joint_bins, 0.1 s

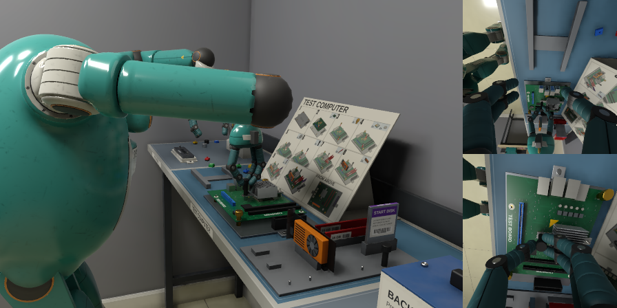R joints 86 45 -69 106 -95 91 -112, 423 -74 927, 1 -1 -100, 98 19 1, 8, tips 0 -13 146, 12 11 147, -12 12 147. L joints 80 76 -58 117 -72 74 58, 407 166 1013, 0 -38 -93, 100 0 0, 68, tips 0 43 145, 12 -42 147, -12 -42 147. Torso joints 475. Base. Camera 45 -966 1223, 35 91 -23, 94 -35 2

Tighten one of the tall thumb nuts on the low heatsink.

127 128 130 128 127 129 170 0 128 128 128 128 128 128 128 128 128 128 128 128 128 128 128 128 138 128 128 128 128 128 128 128 128 128 128 128 128 128
